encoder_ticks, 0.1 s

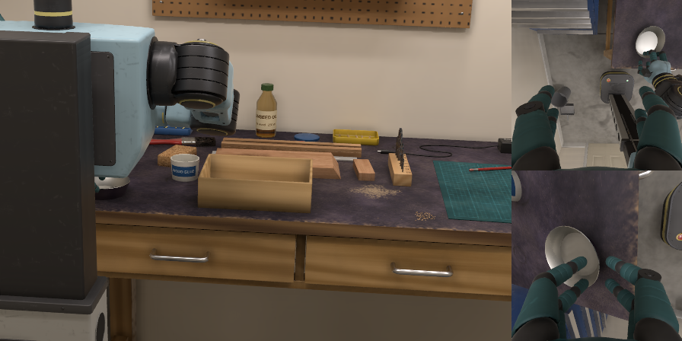R joints 64 5 -87 94 -139 94 93, 451 58 51, 40 -6 -92, -91 12 -40, 25, tips 19 -21 131, 19 20 131, -19 20 131, -19 -20 131. L joints 120 63 -91 108 -68 110 -42, 410 276 339, 0 0 -100, 0 -100 0, 112, tips 19 66 131, 19 -66 131, -19 -66 131, -19 66 131. Torso joints 734. Camera -1311 -427 646, 95 6 -30, 8 -100 3
2779,2109,1061,3114,462,3118,3109,25,19,-21,131,19,20,131,-19,20,131,-19,-20,131,3418,2765,1008,3271,1271,3299,1572,112,19,66,131,19,-66,131,-19,-66,131,-19,66,131,734

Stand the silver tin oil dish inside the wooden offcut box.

2765,2110,1045,3080,445,3078,3098,17,19,-17,131,19,16,131,-19,16,131,-19,-16,131,3418,2765,1008,3272,1271,3299,1573,112,19,66,131,19,-66,131,-19,-66,131,-19,66,131,734
